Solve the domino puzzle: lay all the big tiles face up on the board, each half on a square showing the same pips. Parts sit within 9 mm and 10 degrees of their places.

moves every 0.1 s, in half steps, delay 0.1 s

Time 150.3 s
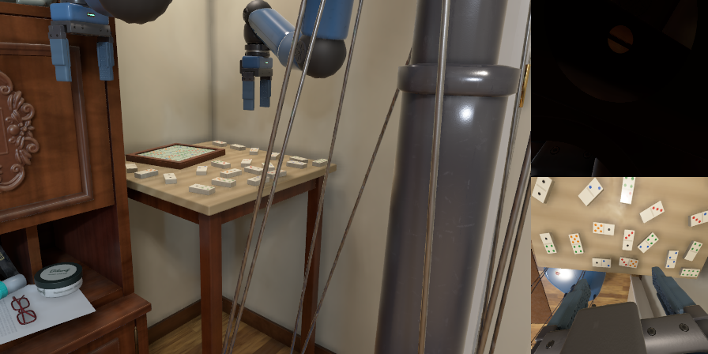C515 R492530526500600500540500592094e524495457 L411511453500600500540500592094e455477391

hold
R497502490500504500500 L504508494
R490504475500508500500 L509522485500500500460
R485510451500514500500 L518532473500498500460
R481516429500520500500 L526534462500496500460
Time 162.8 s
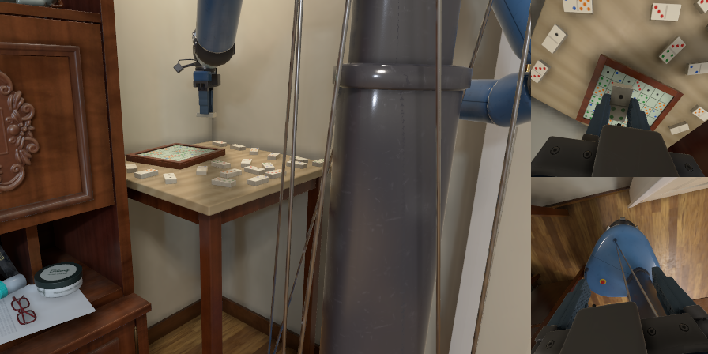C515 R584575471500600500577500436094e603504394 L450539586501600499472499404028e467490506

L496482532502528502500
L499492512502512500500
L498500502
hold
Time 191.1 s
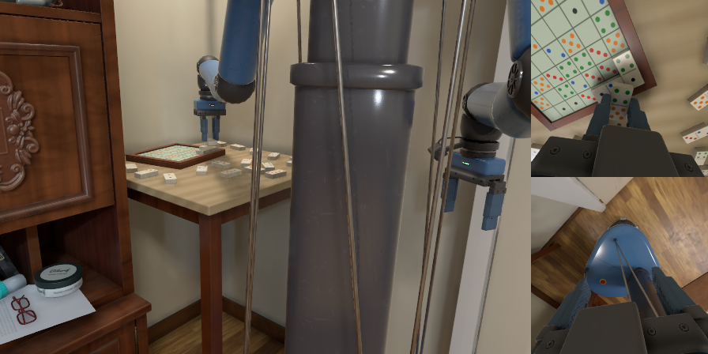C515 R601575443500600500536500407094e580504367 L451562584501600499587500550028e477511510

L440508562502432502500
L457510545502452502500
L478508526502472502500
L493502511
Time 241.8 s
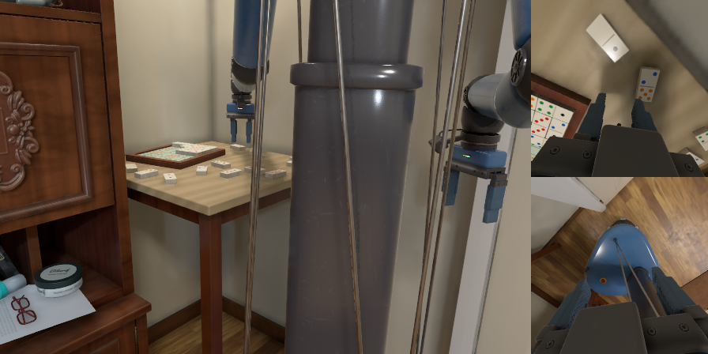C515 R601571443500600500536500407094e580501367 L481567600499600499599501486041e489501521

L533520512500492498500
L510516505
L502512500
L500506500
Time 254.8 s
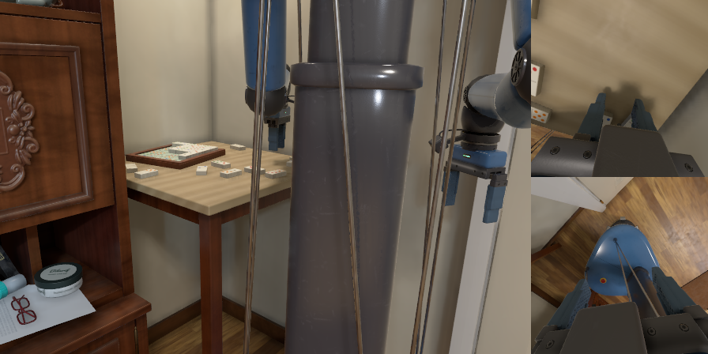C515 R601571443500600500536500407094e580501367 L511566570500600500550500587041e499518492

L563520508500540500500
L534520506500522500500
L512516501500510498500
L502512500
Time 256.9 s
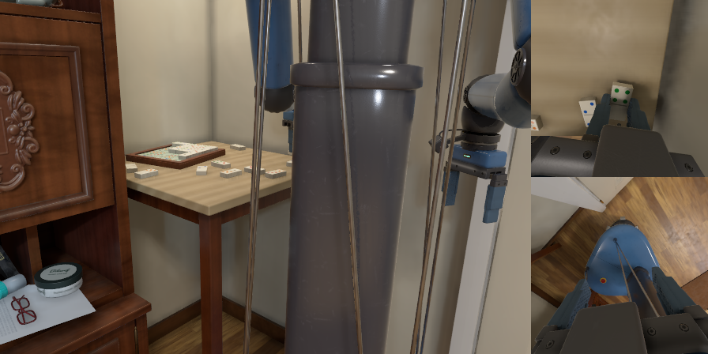C515 R601571443500600500536500407094e580501367 L524567572500600500578500563028e504516495

L419474493500528500500
L401486491500534502500
L391496491500538502500
L387500490500540500500
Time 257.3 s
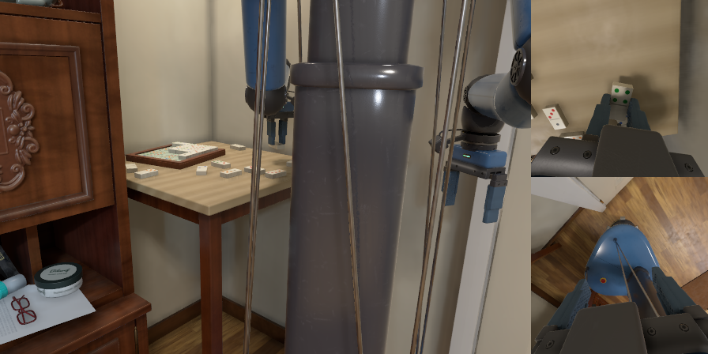C515 R601571443500600500536500407094e580501367 L505562570500600500590499543028e498518492

L385500490500542502500
L385500490500542502500
L387500490498540502500
L387500491500540502500
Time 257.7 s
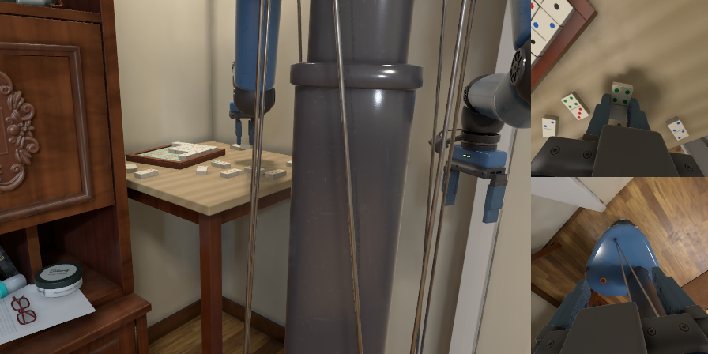C515 R601571443500600500536500407094e580501367 L479562568501600500599499513028e491519490

L385500492500542502500
L385498492500542502500
L387500490500540502500
L391502491500538500500
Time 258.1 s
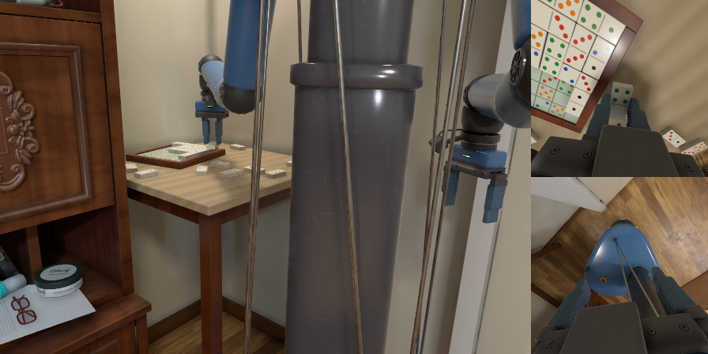C515 R601571443500600500536500407094e580501367 L454562566500600500598500482028e483517492

L397504493500536500500
L415508494500530502500
L439510494500522502500
L468506496500514502500
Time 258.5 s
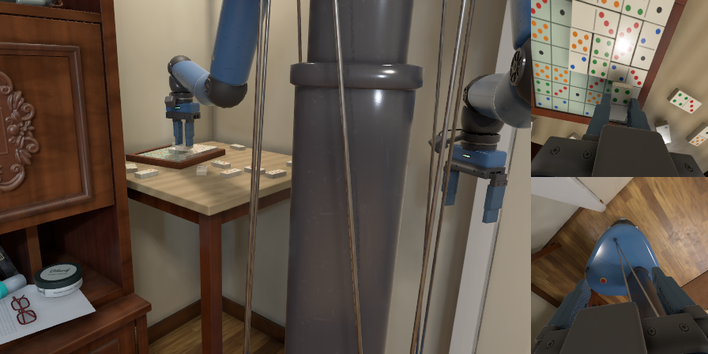C515 R601571443500600500536500407094e580501367 L433564564501600500591499458028e474514496

L488502499
hold
hold
hold
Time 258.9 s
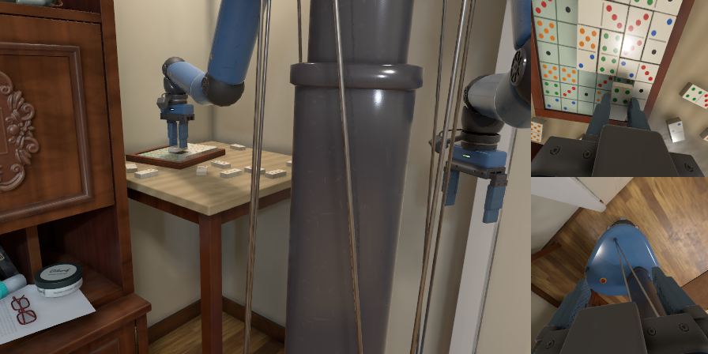C515 R601571443500600500536500407094e580501367 L430564564500600500589500455028e472514496

L500504502
L502510502
L502516500
L502518500
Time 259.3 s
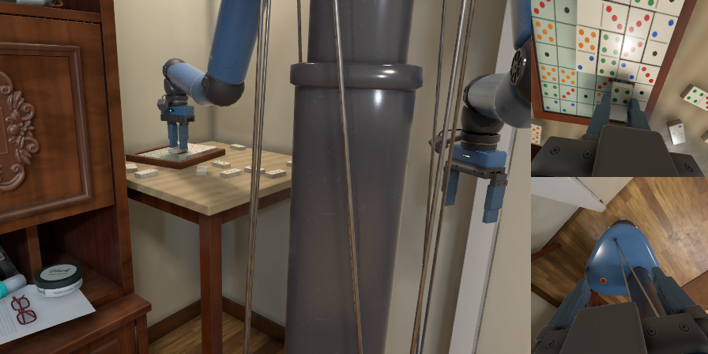C515 R601571443500600500536500407094e580501367 L431566564500600500589500455028e473513496

L502514500
L502510502
L504506502
L504500502500500500510
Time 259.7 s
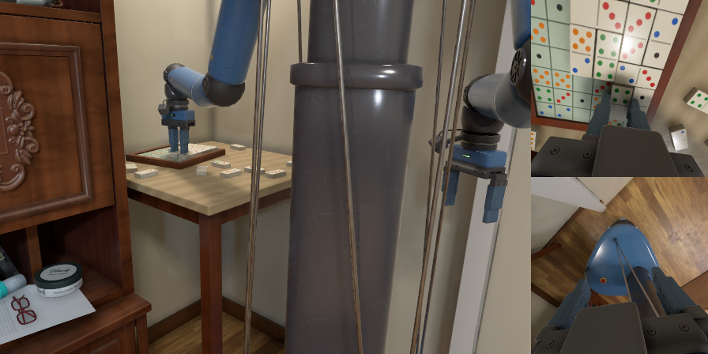C515 R601571443500600500536500407094e580501367 L431569564500600500589500455028e473514496

L502498500500500500506
hold
hold
L500500500
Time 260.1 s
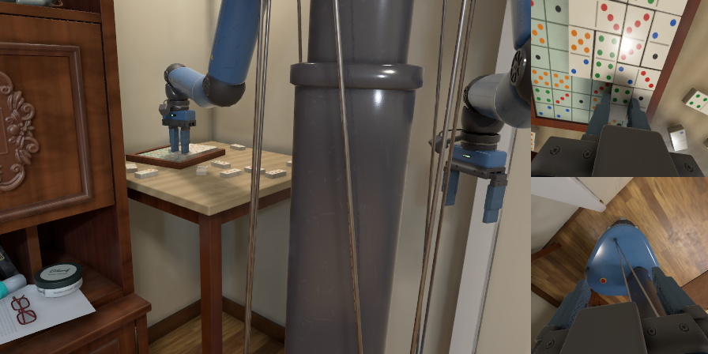C515 R601571443500600500536500407094e580501367 L431569564500600500589500455034e473514496

hold
L502498500
L500490500
L502482500
L514484493500494500500
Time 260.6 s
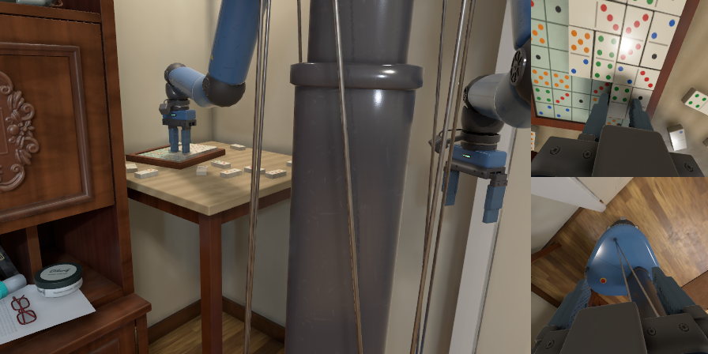C515 R601571443500600500536500407094e580501367 L432568564500600500589500455034e473514496

L531490484500484500537
L554494472500474500500
L574496463500466500500
L589500454500458500500
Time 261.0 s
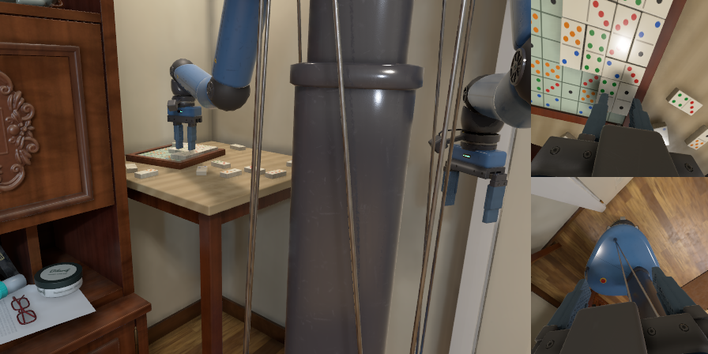C515 R601571443500600500536500407094e580501367 L438566561500600500594500465038e477517492

L597500449500452500500
L603500447500450498500
L603500447500450498500
L603500447500450498500
